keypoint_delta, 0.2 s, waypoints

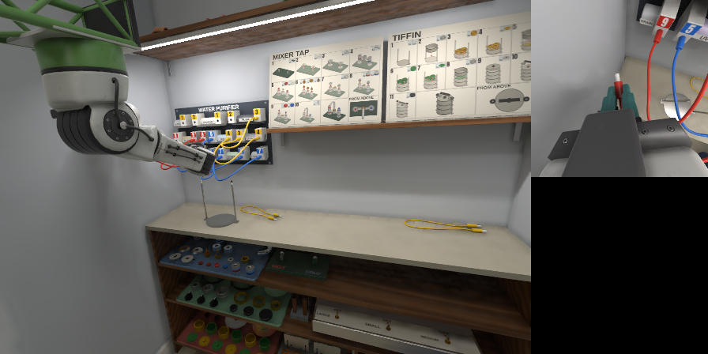R -530 143 1078, -3 77 64, 99 -7 14, 14. Base. Camera 476, -2 26 97, 100 7 0

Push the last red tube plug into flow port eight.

R516471544516495509490503497 B500500500
